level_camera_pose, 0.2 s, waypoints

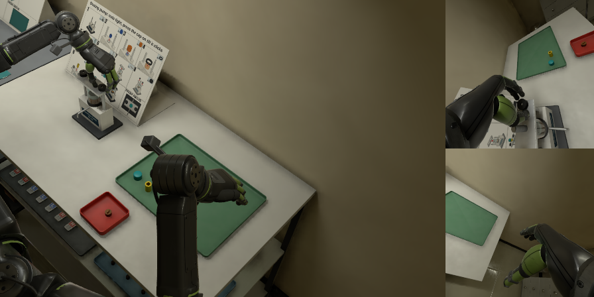R 60 789 558, 0 100 0, 76 0 65, 96, tips 15 -12 123, 21 106 124, 4 106 125, -13 107 122, -28 104 102. L -278 1018 1164, 0 100 0, -95 0 31, 31, tips 17 -24 125, 24 -70 126, 6 -70 125, -10 -41 62, -22 -40 56. Base. Camera 2017, 8 74 67, 99 -11 0
R515697389500600500576500565096t500500500i500500500m500500500r500500500l500500500 L431754541500600500405500531031t500500500i500500500m500500500r500500500l500500500 B500500500

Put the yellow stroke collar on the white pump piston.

Lt499500500r500500502l501500502
